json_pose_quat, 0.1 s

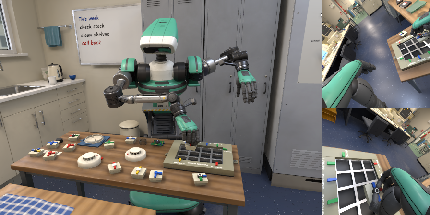R 543 125 868, 2 1 -100, 86 51 2, 6, tips 18 32 106, 18 61 108, 6 45 65, -10 42 58, -22 41 53. L 374 402 1035, 0 1 -100, -100 1 0, 96, tips 15 12 123, 21 -106 124, 4 -106 125, -13 -107 122, -28 -104 102. Base. Camera 1389 15 1287, -96 -2 -28, -1 100 -3
{"right": {"position": [0.543, 0.125, 0.868], "rotation": [0.007, 0.494, 0.869, 0.009], "gripper": 0.006, "thumb": [0.018, 0.032, 0.106], "index": [0.018, 0.061, 0.108], "middle": [0.006, 0.045, 0.065], "ring": [-0.010, 0.042, 0.058], "little": [-0.022, 0.041, 0.053]}, "left": {"position": [0.374, 0.402, 1.035], "rotation": [0.004, -0.705, 0.709, 0.003], "gripper": 0.096, "thumb": [0.015, 0.012, 0.123], "index": [0.021, -0.106, 0.124], "middle": [0.004, -0.106, 0.125], "ring": [-0.013, -0.107, 0.122], "little": [-0.028, -0.104, 0.102]}, "base": [0.000, 0.000, 0.000]}

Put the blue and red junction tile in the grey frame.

{"right": {"position": [0.543, 0.135, 0.863], "rotation": [0.009, 0.493, 0.870, 0.014], "gripper": 0.000, "thumb": [0.018, 0.035, 0.104], "index": [0.019, 0.055, 0.105], "middle": [0.006, 0.045, 0.063], "ring": [-0.010, 0.043, 0.056], "little": [-0.022, 0.042, 0.052]}, "left": {"position": [0.374, 0.401, 1.035]}}
